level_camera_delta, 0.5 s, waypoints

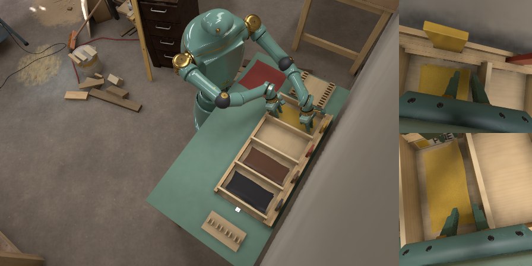R 345 1535 895, 40 87 -28, -57 0 -82, 31. L 510 1535 787, 26 90 -35, -62 -13 -78, 26. Base. Camera 2396, -8 89 45, 100 9 0

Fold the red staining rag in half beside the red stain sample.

R485452527500500500508 L485451526503498499514 B500500500
